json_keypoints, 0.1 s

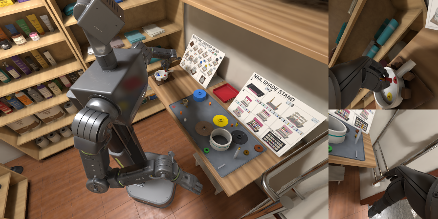R 380 -199 139, 0 0 -100, 100 0 0, 81, tips 13 -10 103, 18 89 104, 3 90 105, -11 90 102, -24 88 86. L 17 702 91, -13 -15 -98, 73 -69 0, 7, tips 13 -28 104, 20 -47 105, 5 -49 106, -8 -36 49, -18 -34 44. Base. Camera 415 -419 925, -26 60 -75, 96 27 -11
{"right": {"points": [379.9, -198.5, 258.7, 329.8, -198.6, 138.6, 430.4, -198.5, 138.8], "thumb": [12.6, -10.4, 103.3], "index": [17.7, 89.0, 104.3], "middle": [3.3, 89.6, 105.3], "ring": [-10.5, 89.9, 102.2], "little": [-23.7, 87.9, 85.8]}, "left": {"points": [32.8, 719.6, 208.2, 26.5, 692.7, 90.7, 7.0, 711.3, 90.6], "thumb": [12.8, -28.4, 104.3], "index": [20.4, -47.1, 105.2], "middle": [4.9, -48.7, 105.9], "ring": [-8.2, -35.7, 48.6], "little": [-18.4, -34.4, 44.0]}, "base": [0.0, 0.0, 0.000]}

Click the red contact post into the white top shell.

{"right": {"points": [380.1, -198.4, 258.5, 330.0, -198.4, 138.4, 430.6, -198.3, 138.6], "thumb": [12.5, -10.3, 103.3]}, "left": {"points": [17.3, 726.6, 181.3, 10.3, 702.2, 63.6, -5.5, 714.5, 63.7], "thumb": [13.7, -36.2, 102.2], "index": [19.0, -43.6, 104.6], "middle": [4.7, -43.9, 104.1], "ring": [-8.2, -35.9, 48.6], "little": [-18.2, -34.4, 43.9]}, "base": [0.0, 0.2, 0.000]}
